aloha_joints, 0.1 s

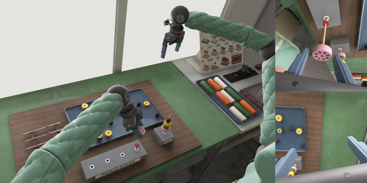R joints 131 50 -112 95 -64 98 -138, 762 -337 1197, 0 0 -100, 0 -100 0, 110. L joints 129 46 -115 122 144 -70 107, 543 82 1082, -35 -36 -87, 72 -69 0, 53. Torso joints 542. Base. Camera 208 533 1809, 48 -56 -67, -68 -72 12
[2.254, 0.798, -2.001, 2.134, 2.506, -1.215, 1.873, 0.48, 2.282, 0.879, -1.953, 1.657, -1.125, 1.713, -2.417, 1.00, 0.542, 0.000, 0.000, 0.000]

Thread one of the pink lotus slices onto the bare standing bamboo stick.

[2.255, 0.798, -2.001, 2.133, 2.506, -1.215, 1.873, 0.48, 2.282, 0.879, -1.953, 1.657, -1.125, 1.714, -2.417, 1.00, 0.542, 0.000, 0.000, 0.000]
